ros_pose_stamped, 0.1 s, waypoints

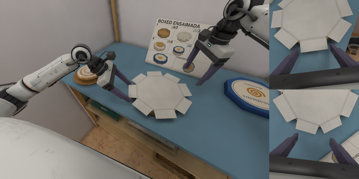R 595 -97 131, 8 8 -99, 83 55 12, 104. L 445 180 55, 24 -55 -80, -92 -40 0, 104. Base. Camera 144 29 435, 63 25 -74, 36 -93 0
right_pose: {position: {x: 0.5948, y: -0.0966, z: 0.1314}, orientation: {x: 0.472, y: 0.880, z: 0.056, w: 0.017}}
right_gripper: {position: 0.1041}
left_pose: {position: {x: 0.4449, y: 0.1800, z: 0.0553}, orientation: {x: 0.792, y: -0.521, z: 0.267, w: 0.173}}
left_gripper: {position: 0.1038}
base: {forward: 0.0000, left: 0.0000, turn_left: 0.000}

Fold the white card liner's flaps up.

right_pose: {position: {x: 0.5977, y: -0.0955, z: 0.1289}, orientation: {x: 0.464, y: 0.884, z: 0.055, w: 0.018}}
left_pose: {position: {x: 0.4448, y: 0.1803, z: 0.0541}, orientation: {x: 0.792, y: -0.520, z: 0.269, w: 0.174}}
base: {forward: 0.0002, left: 0.0000, turn_left: 0.000}
